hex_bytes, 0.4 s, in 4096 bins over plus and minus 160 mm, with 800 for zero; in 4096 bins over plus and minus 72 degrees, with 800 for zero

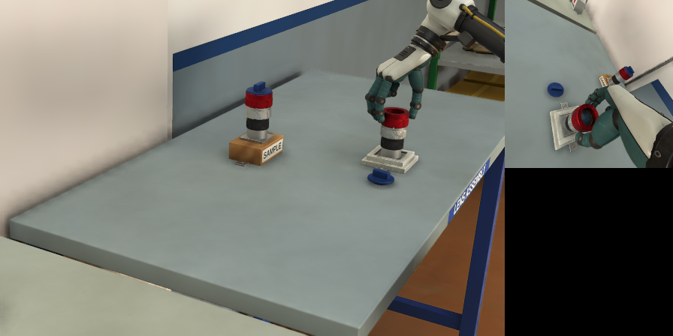R 311 469 1537, 0 100 0, -94 0 -33, 59, tips 15 9 124, 24 83 125, 6 84 125, -10 40 66, -22 39 60. Base. Camera 575, 2 36 93, 100 -4 0

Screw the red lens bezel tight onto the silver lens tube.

8048067FF80080360386B8038A87F47FD7A97FA8007B27F48008007F3800800800800800800
